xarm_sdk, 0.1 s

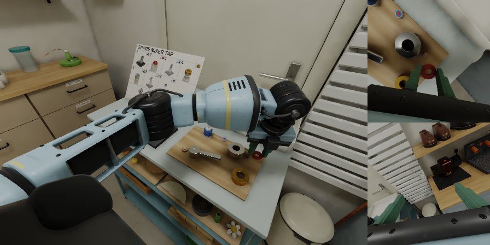R 380 -453 470, 93 -11 -35, -17 -98 -14, 110. L 618 75 70, 13 8 -99, 48 -88 -1, 32. Base. Head 37 38. Camera 197 52 463, 63 48 -61, 61 -80 0
right.set_servo_cartesian([379.6, -452.8, 469.7, -159.0, -67.7, -29.2])
right.set_gripper_position(850)
left.set_servo_cartesian([618.4, 74.9, 70.2, -179.6, -8.6, 28.7])
left.set_gripper_position(249)
base.move(0.0, 0.0, 0.0)
head.move(37.3, 37.9)

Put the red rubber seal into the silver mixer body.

right.set_servo_cartesian([379.5, -452.8, 469.7, -159.0, -67.7, -29.2])
left.set_servo_cartesian([618.1, 75.1, 124.1, -179.6, -8.5, 28.7])
left.set_gripper_position(166)
base.move(0.0, 0.2, 0.0)
